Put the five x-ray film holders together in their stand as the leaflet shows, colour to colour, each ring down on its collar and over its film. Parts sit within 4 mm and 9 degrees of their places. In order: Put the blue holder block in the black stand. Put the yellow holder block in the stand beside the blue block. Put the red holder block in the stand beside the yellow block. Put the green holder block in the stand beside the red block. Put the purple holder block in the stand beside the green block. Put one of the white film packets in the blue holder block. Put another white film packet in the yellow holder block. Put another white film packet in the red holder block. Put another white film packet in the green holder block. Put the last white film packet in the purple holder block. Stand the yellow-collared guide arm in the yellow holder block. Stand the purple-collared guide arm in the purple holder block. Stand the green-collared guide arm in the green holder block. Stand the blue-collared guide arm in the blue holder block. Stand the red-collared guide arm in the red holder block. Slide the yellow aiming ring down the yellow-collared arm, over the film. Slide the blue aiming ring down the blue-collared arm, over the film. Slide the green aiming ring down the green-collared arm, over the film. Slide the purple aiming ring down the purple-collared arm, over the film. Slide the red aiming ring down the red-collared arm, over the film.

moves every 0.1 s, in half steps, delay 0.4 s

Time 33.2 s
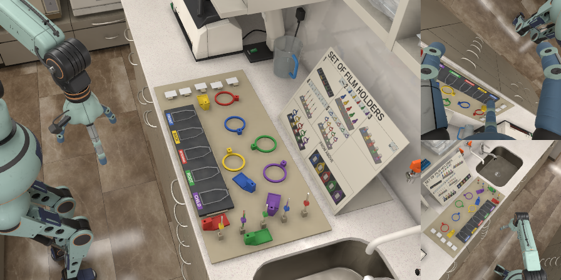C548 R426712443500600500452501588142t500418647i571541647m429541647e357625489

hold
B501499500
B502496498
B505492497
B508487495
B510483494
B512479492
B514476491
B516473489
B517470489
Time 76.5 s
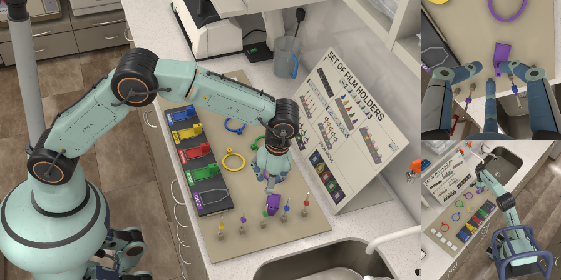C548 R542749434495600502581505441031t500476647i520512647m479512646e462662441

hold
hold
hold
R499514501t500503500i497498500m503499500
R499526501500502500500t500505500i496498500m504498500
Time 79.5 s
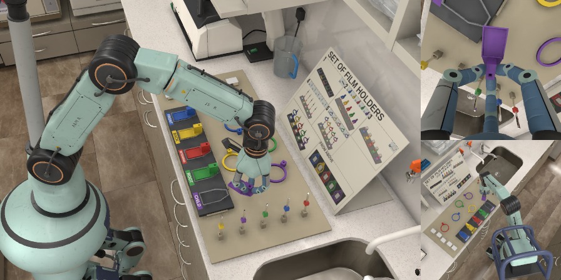C548 R529750431497600498593503537011t500486646i512508646m489507645e452653442

R460518518500426503500
R462518518500430503500
R470516514498444504500m508493495
R478514509500462503500
R490508504500482500500
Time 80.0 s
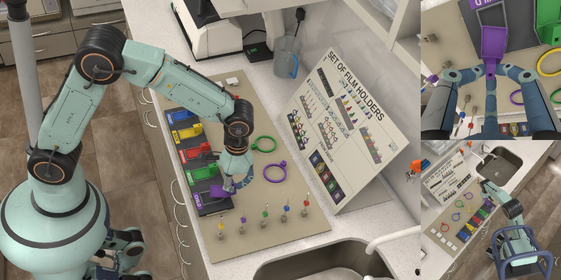C548 R517755436498600495541505591011t500486646i512507646m490507645e445649445

hold
R500500500499500501500
hold
hold
hold
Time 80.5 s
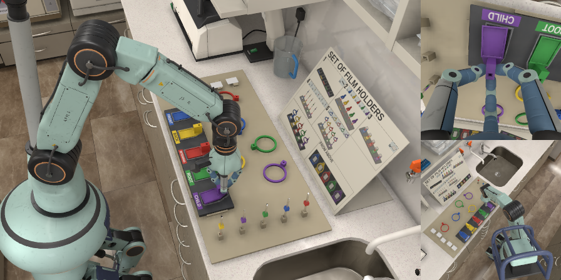C548 R511758439499600494505506600011t500485646i512507646m489506645e441647446

R501504501500506503500
R503510503498512507500
R506512503497512508500i490489493m508493495
R504512502497510506500
R503510500
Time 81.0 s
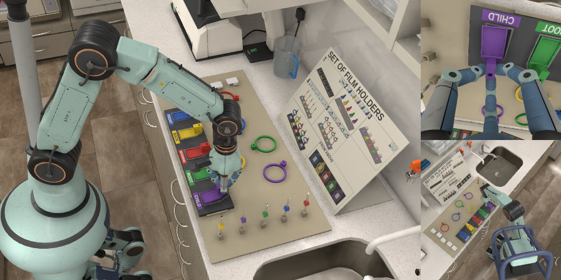C548 R511758439498600493506507600011t500485646i512507646m489506645e441647447

R500510500
R500508500
hold
Rm507494496
R500502500
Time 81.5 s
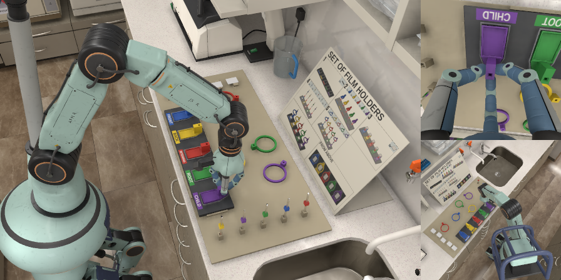C548 R512761439493599492513509599011t500485646i512507646m489506645e445649447

Rt500511495i491491494m506494496
Rt500504498i496496498m502498499
Rt500499500i501500500m499500500
Rt500497500i502501500m498501500
Rt500496500i504502500m496502500
Rt500496500m496502500
Rm497502500
Ri502501500m497502501
R500498500i502501500m497502501
R500486500
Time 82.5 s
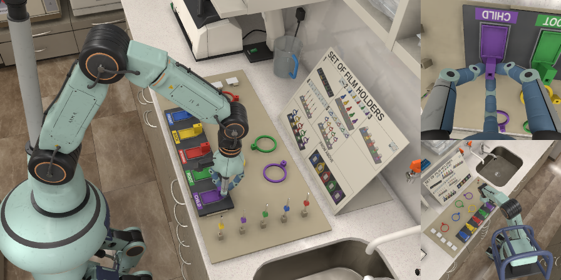C548 R512762440493599492513509599015t500483647i514508646m488507645e446650447

R500472500i501501500
R500464500
R500464500
R500476500
hold
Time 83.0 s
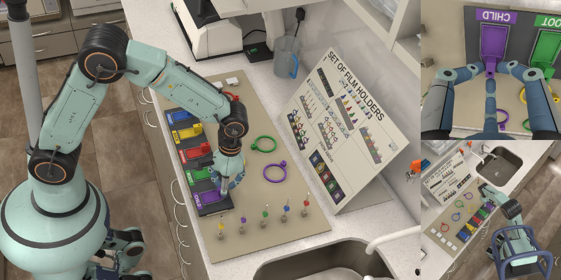C548 R512761439493599492513509599024t500479647i518510646m483510646e445649447

hold
hold
Rt500498501i501501501m498501501
Rt500486504i512507504m488507504
Rt500468506i530518506m469518506
Rt500450501i545526501m455526501
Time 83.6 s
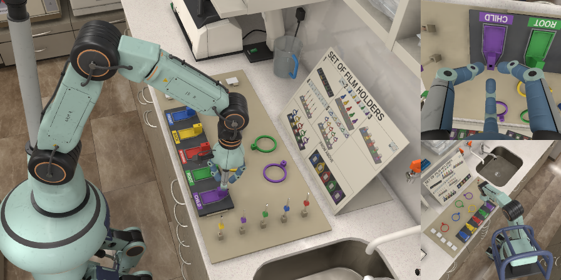C548 R512754439493599492513509599025t500479647i518510646m482510646e442647447

Rt500453496i542524496m458525496
Ri528516494m472516494
Rt500485496
hold
hold
hold
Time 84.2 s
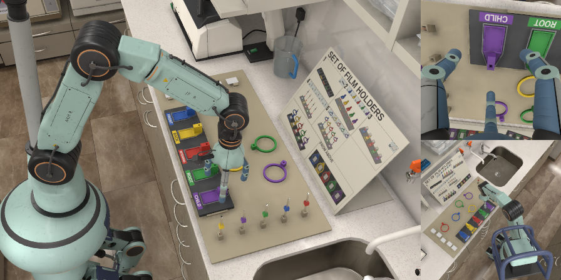C548 R512754439493599492513509599102t500440652i551530652m449529652e442647447

R495496515500504500500t500511500i492495500m508496500
R486492535500510500500t500513500i490494500m510494500
R471492563500518497500t500511500i491495500m510495500
R460494586500526497500t500508499i491495499m509495499
R452494601500530497500t500506500i491495500m509495500
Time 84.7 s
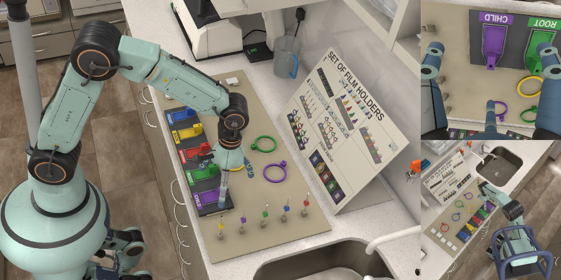C548 R512754439493599492513509599142t500417647i571541647m429541647e442647447

R450496608502532496500t500505500i491495500m509495500
R449498613502532496500t500506500i490494500m510494500
R447498614502534496500t500507500i490495500m510494500
R447498614502534496500t500508500i491495500m510494500
R447498614503534497500t500508500i490494500m510494499
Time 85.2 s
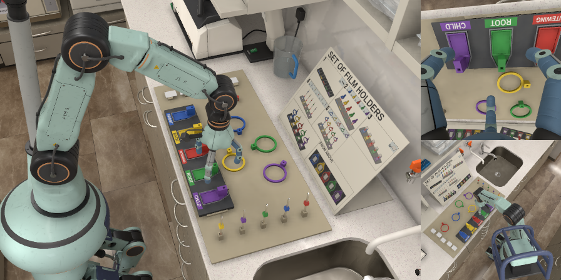C548 R504752458494600492532509594115t500433647i556532647m444532647e435644451

R449498613503534497500t500508500i490494496m510494495
R447498614503534497500t500508499i490494492m510494491
R447498614503534497500t500508500i490494488m512493487
R449500613503532497500t500511496i491495489m506497492
R449502615504534499500t500512492i496498494m504498494
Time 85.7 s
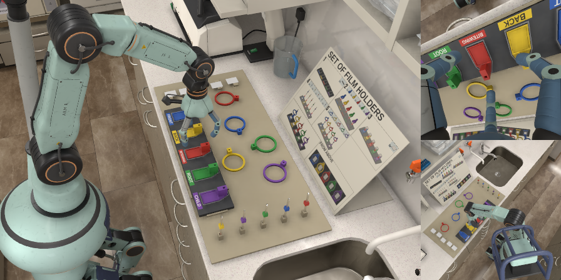C548 R490752488497600494560507580087t500443647i543525647m458524647e429643456

R447504617504534499500t500512490i497498497m502499498
R449512613503532497500t500511491i500500499m501500499
R449524610503532497500t500506500i495497498m504498498
R455544599504530499500t500497503i499499499m501499499
R463560581504524499500t500499500
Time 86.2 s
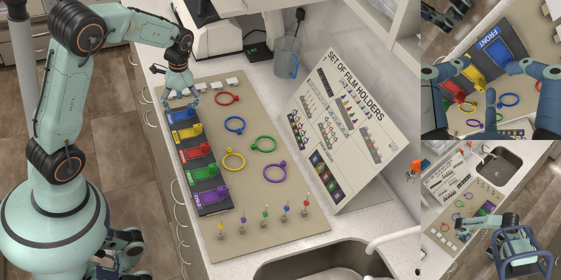C548 R476751519498600496582504557055t500459643i528516634m472516634e429644465

R477560551504516499500t500502496i499500500m500499500
R489550524i496498498m504498498
R498530507t500503496i501501500m499501500
Ri498499499m502499499
Ri503502501m498501501
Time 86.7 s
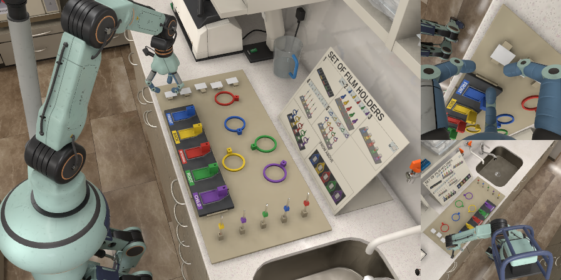C548 R464760546500600498594501533046t500465639i526515632m474515632e431651481

Ri502501501m498501501
R500502500
R497510500
R496518498
R497520500501502499500
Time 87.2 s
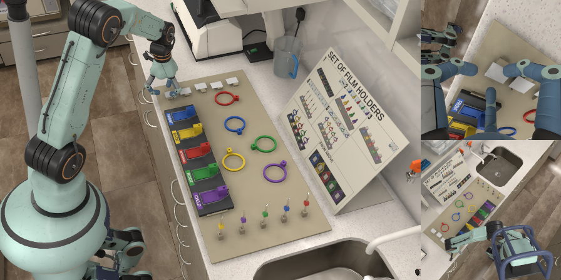C548 R462767549500600499595500530042t500470633i524514631m475514631e433654485

R499516501
R500510500
Rt500507500i495497500m505497500
Rt500513500i490494501m510495501
R503502500m510495501
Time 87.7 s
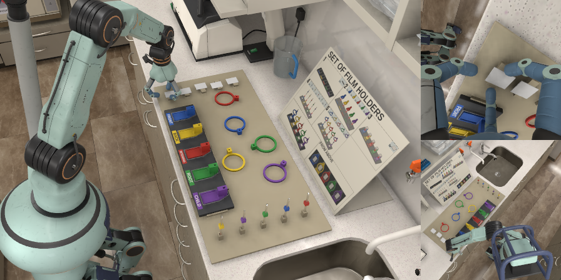C548 R462770549500600500596500530044t500470633i526515632m474515632e433655486

Rt500499499i500500501m500500501
Rt500496499i499501498m501500498
R501504501
hold
R503500500
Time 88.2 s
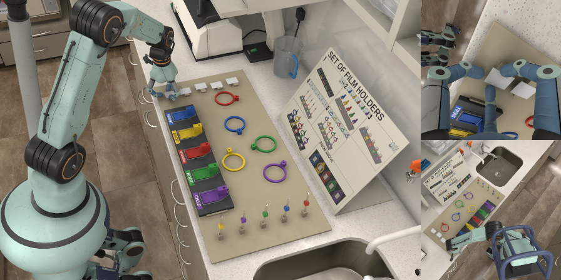C548 R462770549501600501596499529029t500482633i522511633m478511633e433655487

hold
hold
hold
hold
hold
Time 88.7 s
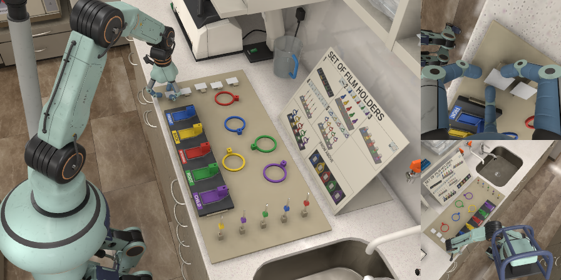C548 R462771549501600500596499529033t500477632i522512631m478512632e434655487

hold
R500496500
R500494500
R500492500
R499490499
R495482491
R488476478
R478476450
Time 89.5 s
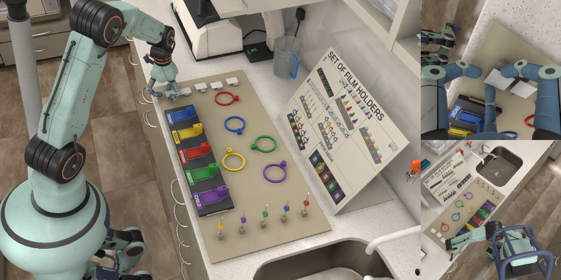C548 R462770549501600500596499529033t500477632i522512631m478512632e433655486

R475480423
R492486409499500501500
R518494407
R548502420
R565506437499500501500
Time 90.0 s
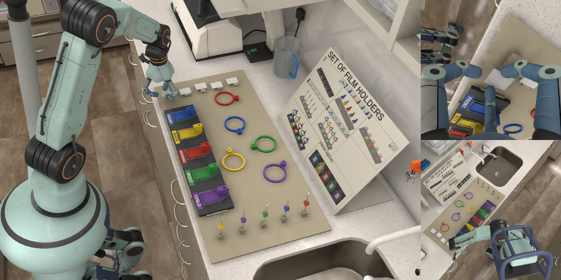C548 R459765542501600501596499529033t500477632i522512631m478512632e431651481

R560510461
R540512479
R522508491
hold
R500500500500500500500
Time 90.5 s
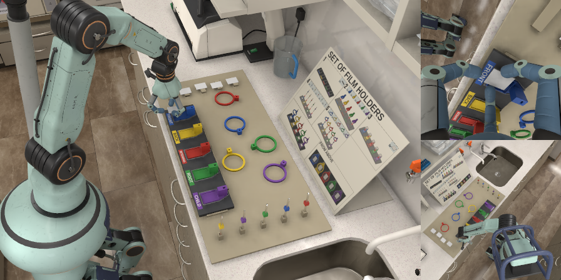C548 R467764522500600500596500529033t500477632i522512631m478512632e429645468

hold
hold
hold
hold
hold
hold
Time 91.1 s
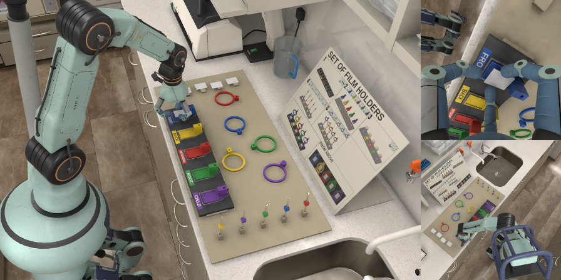C548 R472766519500600500596500529033t500477632i522512631m478512632e432646468

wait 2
R497506500500500494500
R497510500499498490500
R496510501500498492500
R499510501500498494500
R500508500t500499500i499500500m501501500
R500504500500500497500t500496501i501501501m499502501
R500502500t500495501i503502501m498503501
R500502500500500500500m497502501
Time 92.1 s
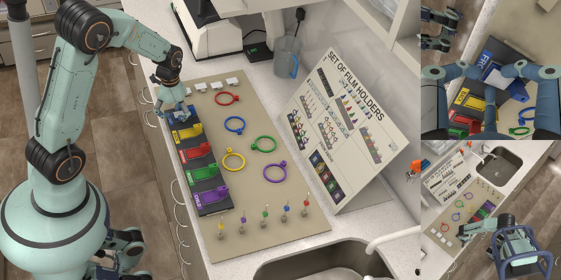C548 R472767519504600500595496530033t500477632i522512631m478512632e431646468

Ri504503502m497502501
hold
R500498500t500498500i505503502m496503501
R500480503i505503502m496503501
R501460510m498501500
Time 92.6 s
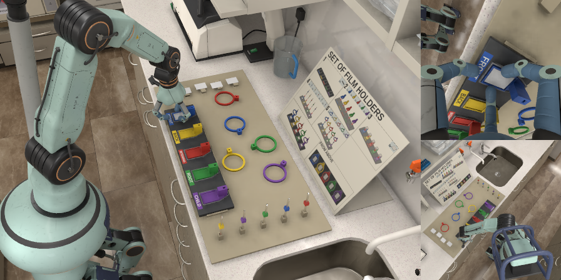C548 R472768519507600500595494531037t500473632i522513631m477513632e431646468

R503446530500500503500i501500500
R505450553i499499499m501499500
R508476580498500504500
R510508599500502506500
R511532607501502507500
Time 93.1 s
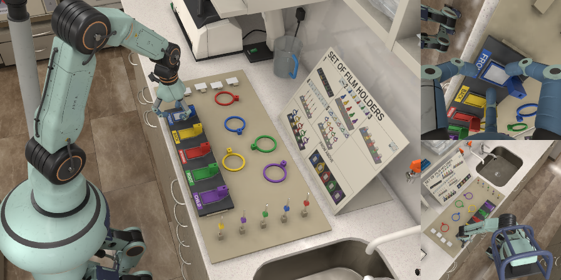C548 R472764520506600500595494531046t500470633i528516633m473516633e429645467

R512540601501500507500
R508538577
R505532547
R502518520
R500506506
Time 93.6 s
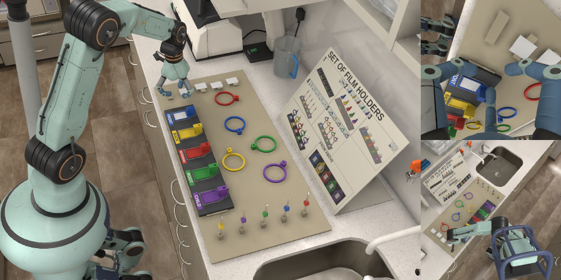C548 R474759539502600499595498530045t500470633i527515632m474515633e434652479

hold
hold
R500504500
R500514500
R500520500
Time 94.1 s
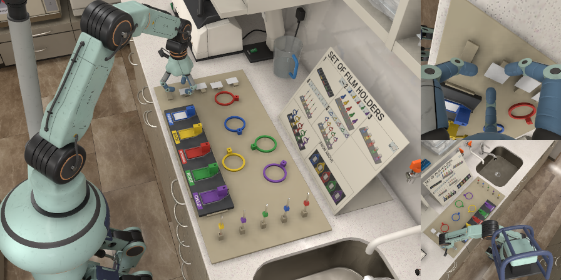C548 R475767553500600500595500530045t500470633i527515632m474515633e439659489

R500518500
R500514500
hold
Rt500509500i490495500m510494500
Rt500510500
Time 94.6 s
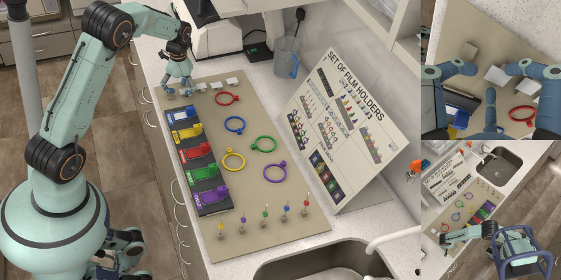C548 R475769553500600500595500530045t500470633i527515632m474515633e439660490

R501504501t500511500i490495500m510494500
Rt500500499i499500499m501500499
R500504500i499500498m502501498
R501504501
R503500500
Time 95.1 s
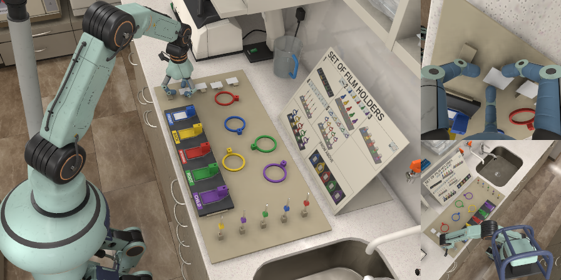C548 R475770553500600500595500530036t500474633i523513632m478513632e439661490

hold
R500500500
hold
hold
hold
